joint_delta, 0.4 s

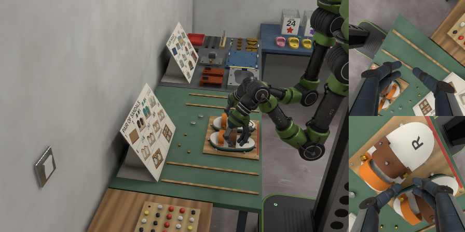R joints -32 1 114 -35 -93 -126, 454 -61 92, 0 0 -100, -86 51 0, 22, tips 0 -20 145, 12 19 146, -12 19 147. L joints 8 3 139 -15 -104 -166, 437 300 230, 0 0 -100, 86 51 0, 23, tips 0 20 145, 12 -19 147, -12 -19 146. Torso joints 638. Base. Camera 452 1485 1139, 16 -81 -56, -98 -20 0

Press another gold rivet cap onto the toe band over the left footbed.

R532598394530543447501t500500500i500500500m500500500 L500500499500500500500t500500500i500500500m500500500 B500500500
